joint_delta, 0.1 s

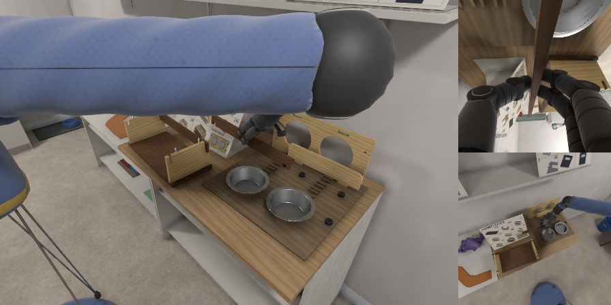R joints 96 62 -111 93 -49 30 -37, 789 -362 187, 5 60 -80, -97 21 10, 4, tips 0 -14 176, 15 12 178, -15 12 178. Torso joints 784. Base. Camera 55 -794 685, 68 48 -56, 57 -82 0

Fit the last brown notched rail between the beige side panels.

R503496515561508478562496t500523489i500483492m500480491
